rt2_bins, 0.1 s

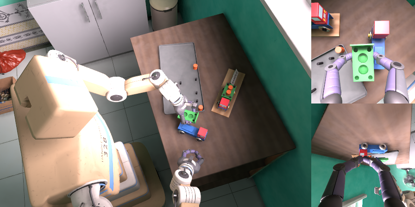R 425 -151 112, 51 48 -71, -68 73 0, 0, tips 0 -8 145, 0 6 146. L 495 23 74, 35 -32 -88, -70 -72 -2, 45, tips 0 30 145, 0 -31 146. Base. Camera 222 -399 1257, 11 42 -90, 93 -37 -6

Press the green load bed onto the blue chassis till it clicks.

0 128 128 128 128 128 128 255 128 128 128 128 128 128 127 125 128 129 130 125 194 128 128 128 128 128 128 128 128 128
